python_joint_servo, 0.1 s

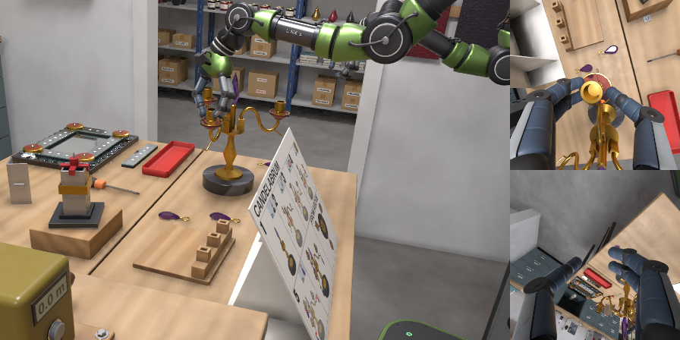R joints -19 -2 115 -38 -63 -125, 566 -139 314, 41 2 -91, -80 49 -34, 38, tips 0 -28 146, 12 27 146, -12 27 146. L joints 8 32 63 -10 -63 162, 689 373 255, -16 34 -93, 98 -5 -19, 31, tips 0 25 145, 12 -23 147, -12 -23 146. Torso joints 833. Base. Camera 30 1324 602, 44 -81 -39, -86 -51 9
right.servo_j([-0.325, -0.041, 2.005, -0.666, -1.104, -2.188])
right.gripper.move(0.038)
right.move_thumb(0.000, -0.028, 0.146)
right.move_index(0.012, 0.027, 0.146)
right.move_middle(-0.012, 0.027, 0.146)
left.servo_j([0.139, 0.567, 1.108, -0.173, -1.107, 2.836])
left.gripper.move(0.031)
left.move_thumb(0.000, 0.025, 0.145)
left.move_index(0.012, -0.023, 0.147)
left.move_middle(-0.012, -0.023, 0.146)
torso.move(0.833)
base.move(0.000, 0.000, 0.000)

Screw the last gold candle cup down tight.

right.servo_j([-0.325, -0.042, 2.007, -0.666, -1.104, -2.188])
right.move_thumb(0.000, -0.027, 0.146)
left.servo_j([0.137, 0.567, 1.108, -0.186, -1.110, 2.852])
